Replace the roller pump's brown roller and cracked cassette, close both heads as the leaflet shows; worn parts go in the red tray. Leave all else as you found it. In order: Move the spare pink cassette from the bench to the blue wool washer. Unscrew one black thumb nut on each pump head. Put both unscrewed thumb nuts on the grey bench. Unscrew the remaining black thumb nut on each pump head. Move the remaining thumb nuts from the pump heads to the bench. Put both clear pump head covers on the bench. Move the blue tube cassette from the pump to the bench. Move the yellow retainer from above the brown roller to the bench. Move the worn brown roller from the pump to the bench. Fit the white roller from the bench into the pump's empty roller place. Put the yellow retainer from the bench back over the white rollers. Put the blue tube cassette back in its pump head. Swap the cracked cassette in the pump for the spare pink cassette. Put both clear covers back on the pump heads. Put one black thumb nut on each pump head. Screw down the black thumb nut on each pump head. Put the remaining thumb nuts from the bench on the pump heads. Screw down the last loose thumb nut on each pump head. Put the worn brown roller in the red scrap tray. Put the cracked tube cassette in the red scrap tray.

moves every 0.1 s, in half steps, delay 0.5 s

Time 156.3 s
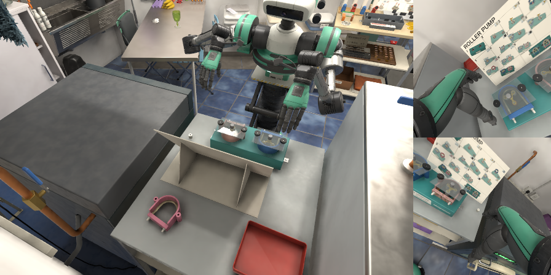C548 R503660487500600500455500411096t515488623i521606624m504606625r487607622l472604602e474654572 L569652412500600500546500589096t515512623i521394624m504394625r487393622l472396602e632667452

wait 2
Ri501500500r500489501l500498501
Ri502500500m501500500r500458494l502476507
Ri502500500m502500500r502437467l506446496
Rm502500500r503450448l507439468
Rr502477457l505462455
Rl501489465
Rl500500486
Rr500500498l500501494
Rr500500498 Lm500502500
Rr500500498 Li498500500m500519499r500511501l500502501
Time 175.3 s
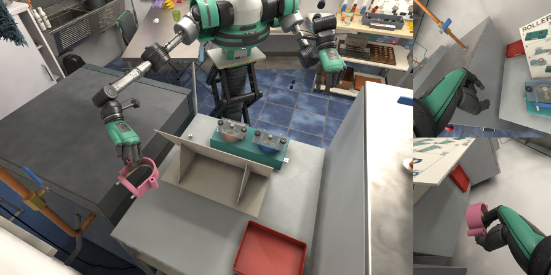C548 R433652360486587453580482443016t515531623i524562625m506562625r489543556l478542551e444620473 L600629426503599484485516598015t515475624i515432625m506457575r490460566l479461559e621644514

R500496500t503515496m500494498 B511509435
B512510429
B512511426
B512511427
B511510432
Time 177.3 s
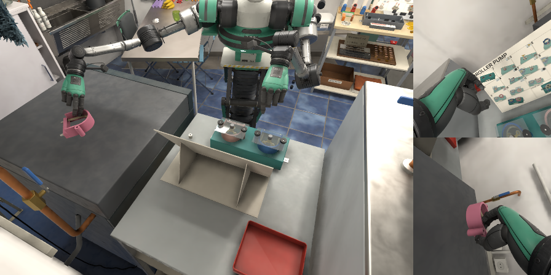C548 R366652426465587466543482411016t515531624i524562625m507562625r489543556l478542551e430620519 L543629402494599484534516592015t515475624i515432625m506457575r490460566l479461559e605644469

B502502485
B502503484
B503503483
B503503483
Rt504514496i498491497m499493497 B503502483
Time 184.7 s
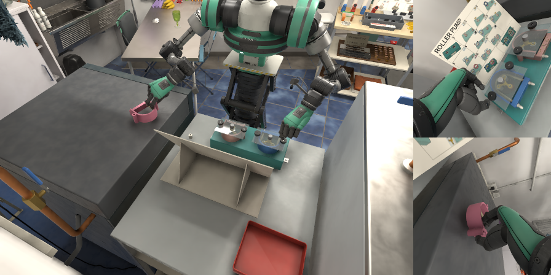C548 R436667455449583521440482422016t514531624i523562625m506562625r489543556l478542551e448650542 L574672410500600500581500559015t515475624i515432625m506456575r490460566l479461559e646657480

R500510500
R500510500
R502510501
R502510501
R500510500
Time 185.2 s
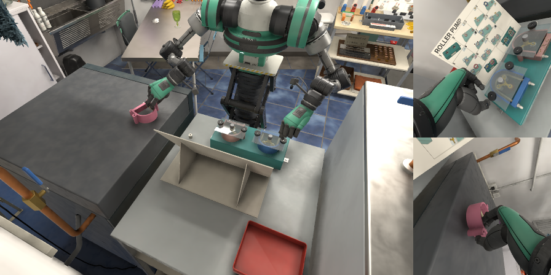C548 R436668455448583520440482422016t514531624i523562625m506562625r489543556l478542551e448650542 L574672410500600500581500559015t515475624i515432625m506456575r490460566l479461559e646657480

R500510500
R500510500
R500498500
R500498500500500500500
hold
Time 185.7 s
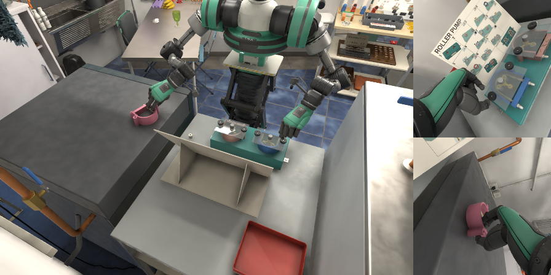C548 R436671455448583520440481422016t514531624i523562625m506562625r489543556l478542551e448651543 L574672410500600500581500559015t515475624i515432625m506456575r490460566l479461559e646657480

Rt503514496
hold
hold
Rt503513497i499492498m500494498
Rt501506499i500497499m500497499
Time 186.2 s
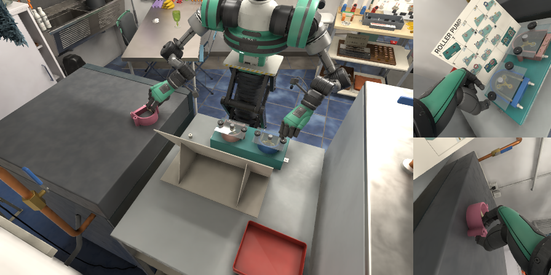C548 R436672455448583520440481422016t514531624i523561625m506562625r489543556l478542551e449651543 L574672410500600500581500559015t515475624i515432625m506456575r490460566l479461559e646657480

R502500501t499500500i500501500m500501500
Rt500499500
Rt500498500i500501500m500502500
Rt500498500i500502500m500502500
Rt500496500i500504500m500504500
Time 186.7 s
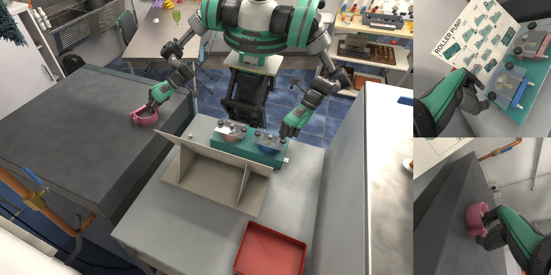C548 R435671455448583520440481422016t515530624i524562625m506562625r489543556l478542551e449651543 L574672410500600500581500559015t515475624i515432625m506456575r490460566l479461559e646657480

Rt500493500i500509500m500508500r500498504l500499504
Rt501494500r500499504l500499503
Rt501496500m500505500r500498507l501498506
Rl501499503
Rr500500503l500500503
Rt500499500r500500502l500500502
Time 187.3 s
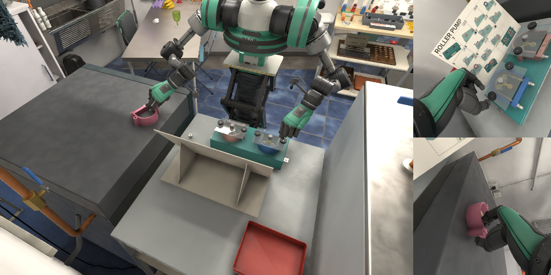C548 R436672455448583520440481422025t514526624i524566625m506566625r490543556l478542551e449651543 L574672410500600500581500559015t515475624i515432625m506456575r490460566l479461559e646657480

R500486500r500500502l501499502
R500468500l501499502
R500462500r500500502
R500468500
R499480502
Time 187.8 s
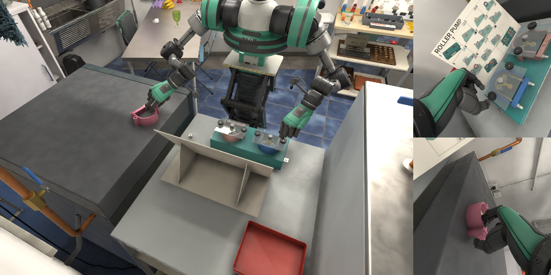C548 R436672455448583520440481422036t515521624i524573625m506573625r490541563l478540557e449651543 L574672410500600500581500559015t515475624i515432625m506456575r490460566l479461559e646657480

hold
R500498500
hold
hold
Rt500498501i499503501m500499499
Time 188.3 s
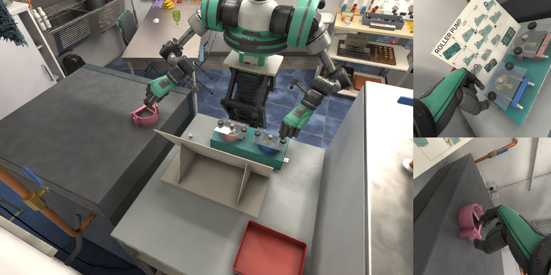C548 R436664455448583520440481422037t515521624i524573625m506573625r490541566l479539560e448650541 L574672410500600500581500559015t515475624i515432625m506456575r490460566l479461559e646657480

Rt500490502i498512502m499487492
Rt500479501i495523501m499478477
Rt500473499i494527498m500474459
Rt501477497i494520496m501485461
Rm501494478
Rm501498493
Rm500500496
hold
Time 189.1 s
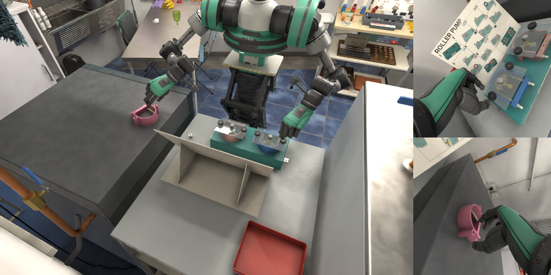C548 R436664455448583520440481422047t515510626i522586628m505559615r490541566l479539560e448650541 L574672410500600500581500559015t515475624i515432625m506456575r490460566l479461559e646657480

R507496500501498498500t499503501i499490502
R529486494500494496500t499509501i499485502m500500499
R555482487499488490500t500511501i500484501
R581492479499482486500t500512500i500488500
R598504473500478484500t500511500i500489500
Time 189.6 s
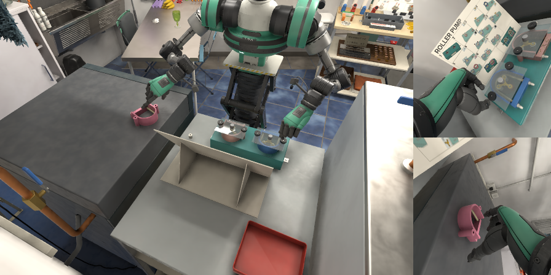C548 R436664455448583520440481422071t516488623i516606624m506543576r490541566l479539560e448650541 L574672410500600500581500559015t515475624i515432625m506456575r490460566l479461559e646657480

R605510473501476482500t500512500i500488500e528516466
R605512473501474482500t500513500i500488500
R604512472503474480500t500512500i500488500
R604512472501476479500t500511500i500495500
R604510472500476481500t500509500i500495500
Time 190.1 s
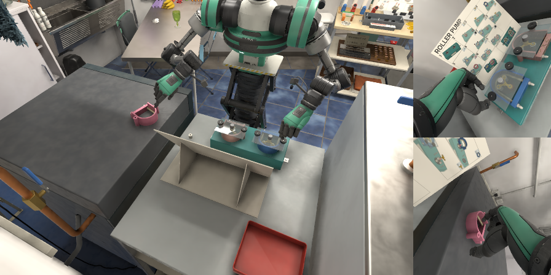C548 R449662451453587515447485417048t515501624i515586625m506544574r490541566l479539560e450651537 L574672410500600500581500559015t515475624i515432625m506456575r490460566l479461559e646657480

R605512473500476481500t500499500
R604510472501476482500t501503499i501491498m500500499r500500499l500500499
R604512472501476482500t500502500i500499500m500500501r500499500l501500500
R604512472501476479500t500505500m500500501e539506470
R604512472501476479500t499500500i500502500m500500501
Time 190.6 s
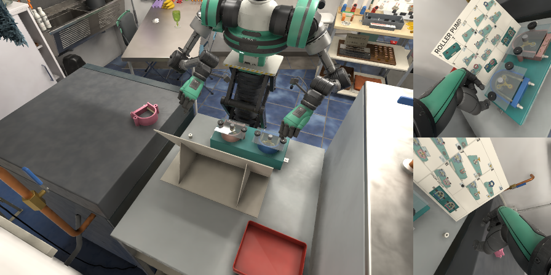C548 R477666443466594507465494407023t515519624i515571626m506544574r490541566l479539560e459656528 L574672410500600500581500559015t515475624i515432625m506456575r490460566l479461559e646657480

R601510472500476481500t500506499i500493499m500500499r500501499l500500499e524494468
R601512472500476481500t500502500i499500500m500500499r500501500l500501500e507478462
R598512473500476481500e507478465
R587510476500478481500m500500501l500500501e524490472
R567508482499484486500i500502500e527500483
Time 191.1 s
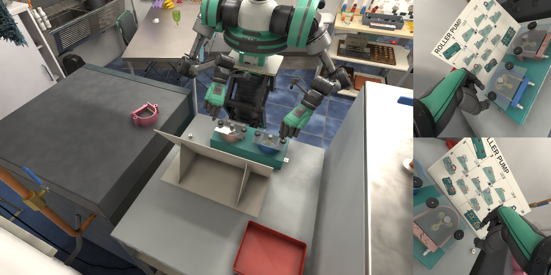C548 R506669435482598502485500401017t515524624i515568625m506543575r490540566l479539560e471659519 L574672410500600500581500559015t515475624i515432625m506456575r490460566l479461559e646657480

R543506487499490490500
R520502494
hold
hold
R497500501500500500500
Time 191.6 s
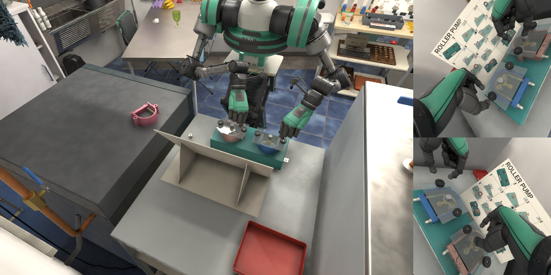C548 R532672428497600501506501400015t515526624i515567625m506543574r490541566l479539560e477656510 L574672410500600500581500559015t515475624i515432625m506456575r490460566l479461559e646657480

R492502505 L499504509
R473514521 L500516535
R460528532 L499528551
R463540529 L498538546
R486540515 L502540520
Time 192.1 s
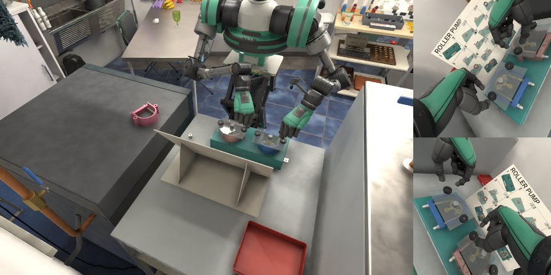C548 R536673427500600500509500400015t515526624i515568625m506543575r490541566l479539560e480656509 L574672410500600500581500559015t515475624i515432625m506456575r490460566l479461559e646657480

R522524502 L513526482
R549508497 L527510456
R562500502 L537500450
R567502501 L538500446i498500500
R551502466i502487499 L498502445
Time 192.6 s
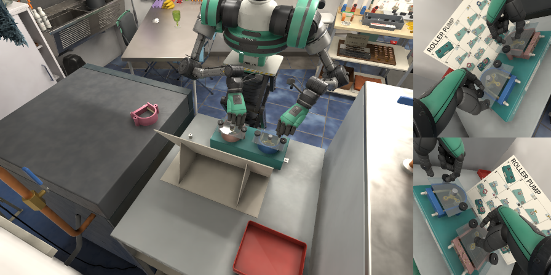C548 R529679433500600500509500400015t515526624i515568625m506543575r490541566l479539560e474659516 L574679419500600500581501559015t515475624i515432625m506456575r490460566l479461559e648659488

R520498437i502488499 L457498460i500505499
R478496456i500497500 L449496495i500501500
R447498484i500501500 L458498531
R439498493 L460498546
R442498502t493499500 L472500551
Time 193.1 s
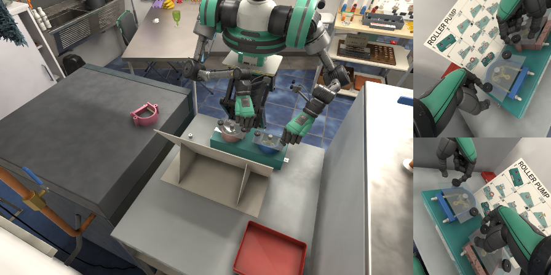C548 R540682431500600500509500400017t515525624i515572626m506543575r490541566l479539560e480661514 L579681408500600500581500558017t515475624i515430625m506457575r490460566l479461559e648658486

R450500540e458506535 L508500556t513491500e519504546
R464500563t479502500e460512543 L540500543t509490499
R508502545t487505499 L539498505t502497500
R543502514t498502500 L533498469t498500500
R561500504 L540500454
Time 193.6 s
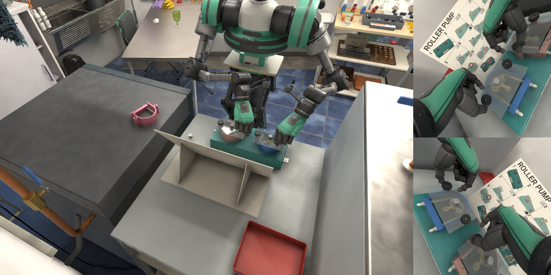C548 R536681423501600500510500400016t532524624i515568625m506543575r490541566l479539560e481658510 L570681410500600500581500559025t506484624i515432625m506457575r490460566l479461559e644659481

R567500498t503500500 L538500448t498501500
R551500466i502488499 L498502450500498500500i499507499
R516496439i501490499 L456498461
R477496458i500498500 L448496497i500501500
R447498487 L458498531
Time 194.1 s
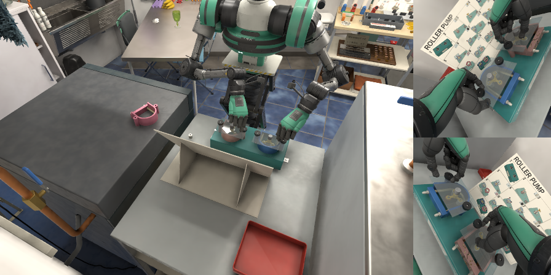C548 R532681432499600499508499400018t513526624i514575626m506543575r490541566l479539560e476660516 L575680414499600500582501558017t516474624i516427626m506457575r490460566l479461559e648658487

R440498494i500502500 L461500544
R443498501t493499500 L470500550t507498501
R451500538 L506500555t513493501
R467502562t481507499 L540500543t510490499
R512502542t492506499 L542498504t502498499
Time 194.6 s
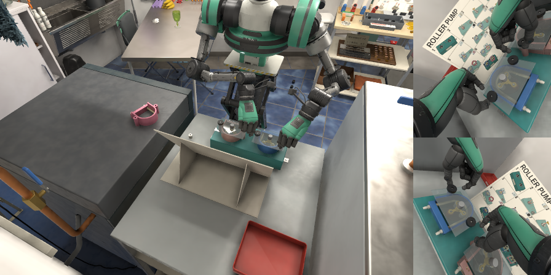C548 R539681424500600501510501400014t519526624i515567625m506543575r490541566l479539560e483658509 L572681406500600500581500559016t512475624i515432625m506457575r490460566l479461559e644658479

R544500513t499502500 L535498470t499500500
R561500504 L540500454t497502500
R566500500i501496500 L537500450t498501500
R549500466i502487499e532486463 L496502449i499508499
R516496439t501500500i501490499e522476457 L454498460
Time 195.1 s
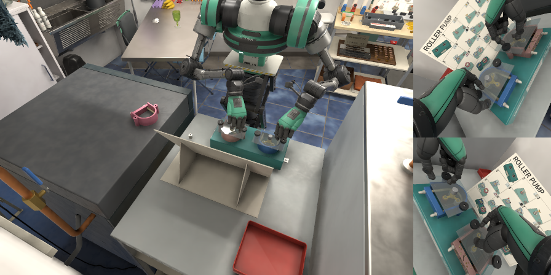C548 R530681432500600500509500400016t514524624i515568625m506543575r490541566l479539560e475660516 L573681417500600499581501559014t518473624i515432625m506457575r490460566l479461559e649658487

R477496458i500498500 L448496497i500501500
R448498485i500501500 L460498532
R440498494 L463500545i500499500
R443500501t493499500 L470500550
R451500538t486500500 L506500555t513492501e520504545
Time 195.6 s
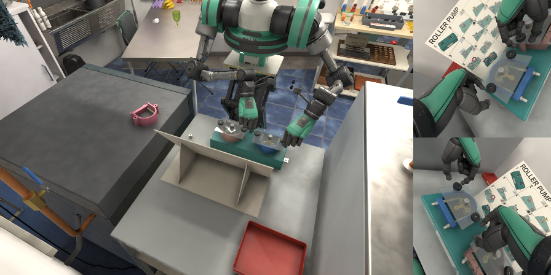C548 R542681427499600500509500400015t514526624i515568625m506543575r490541566l479539560e482660511 L577681406499600500581501559015t515475624i515432626m506457575r490460566l479461559e648656482

R464502563t480504500 L539500544t510490500
R509502543t489505499 L541500506t502497500
R544502513t498502500 L536498468t498500500
R561500504t502500500 L541500452
R567500501 L536500449t498501500
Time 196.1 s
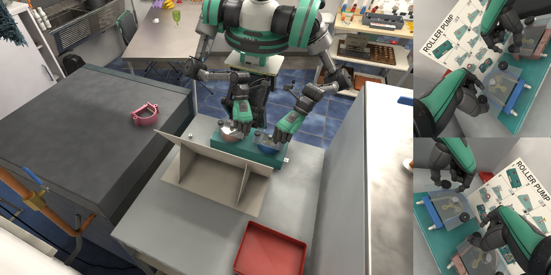C548 R534681425500600500509500400021t529519625i515568625m506543575r490541566l479539560e479658511 L570680413499600499581501559019t512479625i515432626m506457575r490460566l479461559e646658481

R551500466i502488499 L495500450i499508499
R516496439i501490499 L456498461
R474496458i500498500 L448498497i500501500
R453498488i500501500 L463498527
R467498504 L482498529
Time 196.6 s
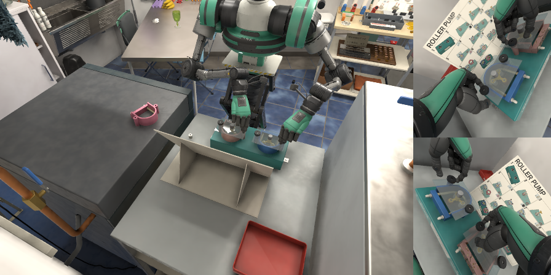C548 R536681432500600500508500400021t514525624i513579626m506543575r490541566l479539560e478661515 L578681411500600500581500559017t515474625i515426626m506457575r490460566l479461559e650656486

Lt506499500
Rt492501500 Lt510497500
Rt491501500 Lt511496500
Rt490502500 Lt511495500
R472500492t489502499 L478500513t510493499
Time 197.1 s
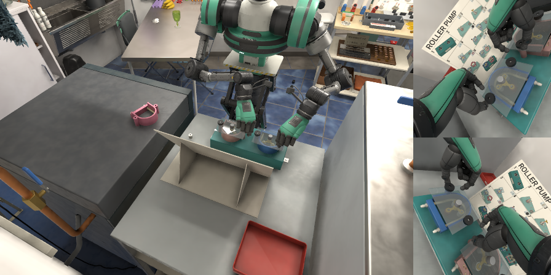C548 R537681424500600501510501400016t524524624i515568625m506543575r490541566l479539560e482658509 L571680407500600499581500559017t507477624i515432626m506457575r490460566l479461559e646656479

R452502487t487503499 L463502529t510491499
R448502513t487505499 L485502545t510487498
R459502552t484513498e458512542 L529500548t505487498
R502504558t497507499 L549500523t497499500
R539500528t503501500 L543500484t494504501
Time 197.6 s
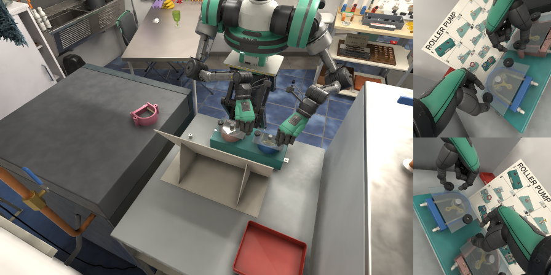C548 R537681425500600500510500400018t523523625i515568625m506543575r490541566l479539560e482658510 L572680408500600499581500559022t512481625i515432626m506457575r490460566l479461559e646657480

R559498508t506499500 L538500460
R563500508 L543500452
R557500483t502499500i502490499 L518500448i499507499
R534498444i502486498 L470500449i500509498e461506446
R497496444500500500500i500495499 L448496478i500502499
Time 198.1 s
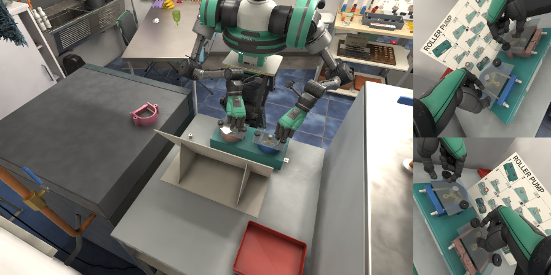C548 R530681432500600500509500400014t510527624i515568625m506543575r490541566l479539560e475660516 L574680417500600499581501559012t519471624i515432626m506457575r490460566l479461559e651656487

R459498475i500499500 L455498517
R440500494i499501501 L462500543
R440498491 L459500548
R447500517t492499501 L485500552t510496500
R454500556t485502501 L528500554t512490500
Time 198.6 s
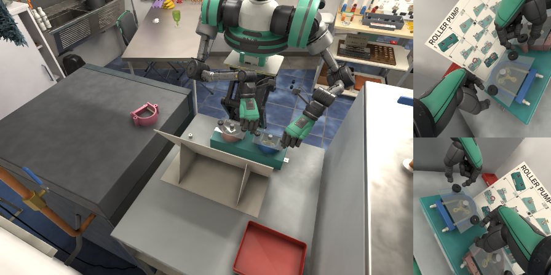C548 R542681425499600500509500400015t515525624i515567625m506543575r490541566l479539560e484659510 L575681405500600500581500559015t515475624i515433625m506457575r490460566l479461559e649655480

R485502556t487507500 L543498526t504495499
R531502526t493503499 L535498484t500499500
R557500507t498501499 L538500457
R566500507i501499499 L543500452t498501500
R561500484 L521502447
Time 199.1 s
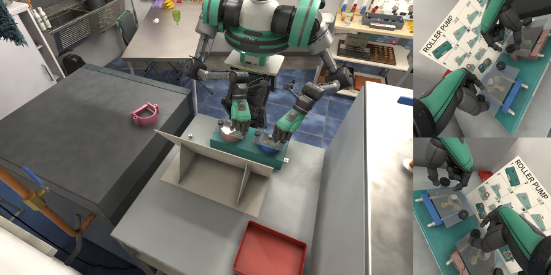C548 R531681427499600500509500400020t522521625i515568626m506543575r490541566l479539560e479658512 L571681415499600499581501559017t515476625i515432625m506457575r490460566l479461559e647657482

R538498446t501500500i503486498 L472500450i499507500
R496496446i501495499e509478466 L448496478i500502500
R459498475i500499500 L454498519
R440498494i499501501 L461500542
R440496491t496500500 L460498546i500499500
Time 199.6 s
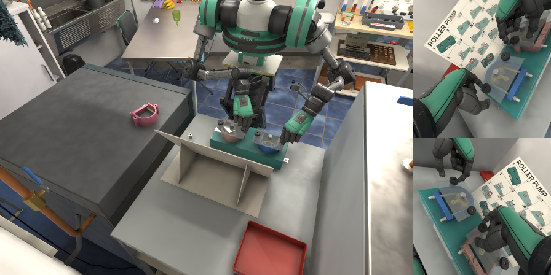C548 R538681432500600500508500400019t514525624i514576626m506543575r490541566l479539560e480661515 L579681409500600500581500559017t515474624i515429625m506457575r490460566l479461559e652654485

R447500517t492500500 L487498553t511496501
R454500556t486504500 L527500556t513489500e536496557
R487502555t489509499 L544500524t505494500
R531502526t494503500 L536500482t500499500
R557500507t498501500 L536500456t498501500
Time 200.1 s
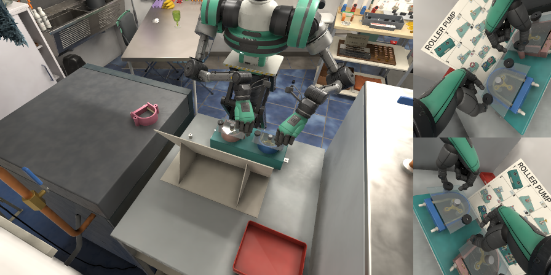C548 R536681424500600501510501400017t529523624i515568625m506543575r490541566l479539560e481658510 L570680409500600499581500559022t505481624i515432625m506457575r490460566l479461559e648655479

R566500507 L543500452i499500500
R560500485i502492499 L518500450i499506499
R535498446i503487498 L471498452i499507499
R495496443i501495499 L448496478i500502500
R459498475i499500500 L455498517
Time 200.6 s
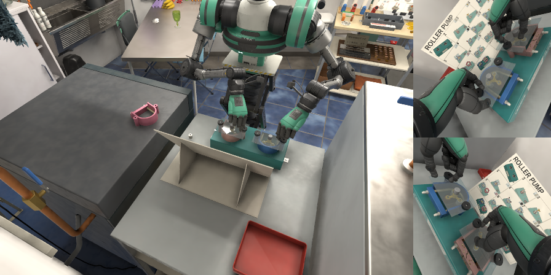C548 R531681432499600500507500400016t514526624i514571626m506543575r490541566l479539560e476661516 L574680415499600500581501558016t517474625i516429626m506457575r490460566l479461559e652654486

R442498495 L461500542
R440498494 L460500546
R447500517t491499500 L487500553t510495500
R454502556t485501500e456512546 L528498554t509489499
R486502557t487505499 L544500524t503495500
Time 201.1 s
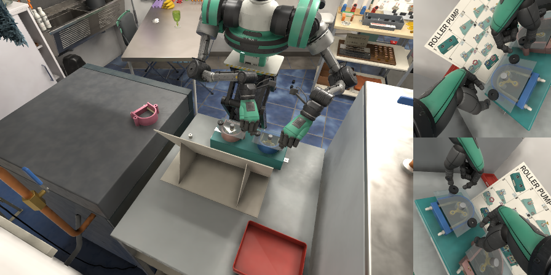C548 R540681424499600501509501400014t515525625i516567625m506543575r490541566l479539560e485658509 L573680405500600500581500559015t515475624i515432625m506457574r490460566l479461559e649653477

R530500528t494502499 L536500482t500499500
R557500507t498501500 L538500457t498501500
R563502508i501499500 L544500454
R551502501t501500500i502490499 L529502464
R522498483t501500500i502488498 L492498479i500505499
